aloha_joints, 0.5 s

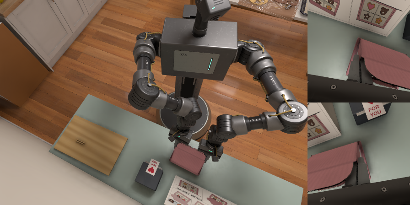R joints 110 -6 -118 107 -72 -10 43, 520 -39 126, 43 -13 -89, -37 -93 -5, 1. L joints 103 21 -111 111 -62 -20 -14, 566 110 124, 43 -14 -89, -21 -98 5, 1. Torso joints 754. Base. Camera 768 -52 1181, -42 -13 -90, -16 98 -7
[1.796, 0.364, -1.939, 1.937, -1.074, -0.349, -0.245, 0.01, 1.928, -0.096, -2.064, 1.867, -1.253, -0.180, 0.748, 0.01, 0.754, 0.000, 0.000, 0.000]

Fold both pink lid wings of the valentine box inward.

[1.697, 0.409, -2.011, 2.120, -0.983, -0.803, -0.277, 0.01, 1.917, -0.342, -2.246, 1.957, -1.332, -0.380, 1.052, 0.01, 0.755, 0.000, 0.000, 0.000]
